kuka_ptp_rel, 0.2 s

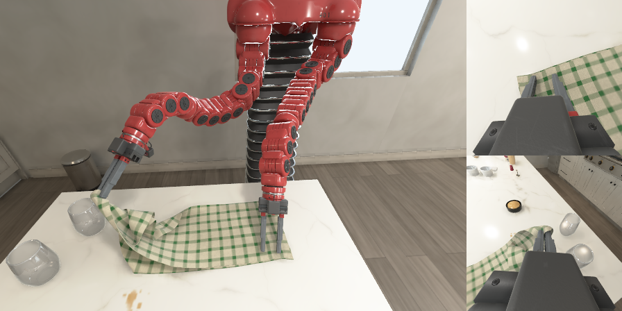R joints 14 18 23 16 38 -22 -8, 716 -615 214, 75 -40 -53, -47 -88 0, 2. L joints -51 25 11 1 -13 -14 29, 769 -192 18, 64 -12 -76, -17 -99 1, 33. Torso joints 760. Camera 1119 -306 582, -82 3 -57, 5 100 -2

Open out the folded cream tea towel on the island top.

R: PTP_REL {A1 -0.06, A2 0.04, A3 -0.04, A4 -0.07, A5 -0.11, A6 0.03, A7 -0.11}
R: GRIP(0.0)
L: PTP_REL {A1 2.13, A2 0.11, A3 -1.36, A4 -0.31, A5 -1.64, A6 0.30, A7 1.31}
